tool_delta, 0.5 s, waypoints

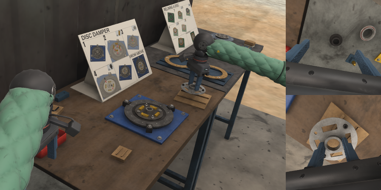R 314 627 1278, 0 100 0, -44 0 90, 42. L -182 531 550, 0 100 0, -32 0 -95, 110. Camera 707, 6 48 87, 99 -12 0

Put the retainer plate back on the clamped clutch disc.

R679445487500499456490 L500500501500500500500
